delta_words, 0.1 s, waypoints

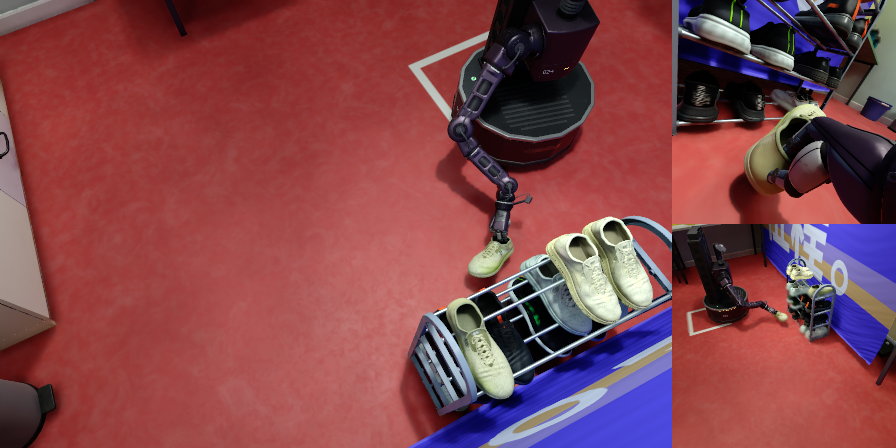R 508 1638 686, 20 91 -38, -49 -24 -84, 1, tips 14 24 104, 20 38 104, 5 37 103, -8 35 47, -18 35 42. Base. Camera 1743, -6 90 42, 100 7 0

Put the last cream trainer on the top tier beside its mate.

R left 24 up 36 away 23 tipaway 6 ccw 4 tipleft 7 close 1t501537481i494486493m499491494r499501500l500500500 B499501500
